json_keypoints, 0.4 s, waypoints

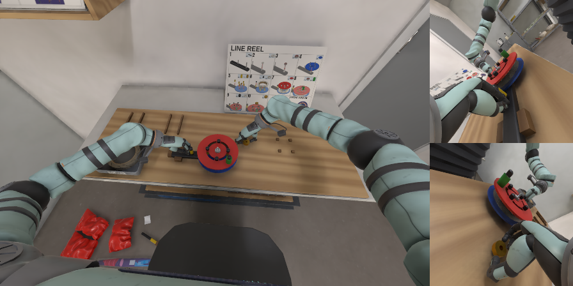R 523 -89 17, 0 0 -100, -28 96 0, 21, tips 13 15 91, 14 61 91, 5 36 62. L 443 159 39, 8 -29 -95, -25 92 -30, 0, tips 12 -43 102, 19 -46 105, 4 -40 103. Base. Camera 124 6 587, 56 6 -83, 8 -100 -1
{"right": {"points": [522.7, -89.5, 136.7, 528.7, -109.0, 16.7, 517.5, -69.8, 16.7], "thumb": [13.2, 15.5, 90.7], "index": [13.7, 61.5, 91.1], "middle": [5.4, 36.1, 61.9]}, "left": {"points": [433.2, 193.3, 153.6, 440.5, 168.1, 36.1, 445.5, 149.7, 42.1], "thumb": [12.5, -43.1, 101.9], "index": [18.5, -45.9, 105.4], "middle": [3.7, -40.2, 102.8]}, "base": [0.0, 0.0, 0.000]}

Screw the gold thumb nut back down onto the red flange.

{"right": {"points": [523.4, -88.2, 132.2, 528.2, -104.1, 12.2, 519.2, -72.5, 12.2], "thumb": [14.4, 20.2, 90.7], "index": [15.1, 53.4, 91.8], "middle": [5.5, 36.2, 61.5]}, "left": {"points": [433.6, 192.3, 137.8, 439.9, 169.6, 19.7, 444.9, 150.9, 25.3], "thumb": [13.6, -47.4, 99.8], "index": [17.2, -37.7, 102.5], "middle": [3.3, -37.7, 102.9]}}
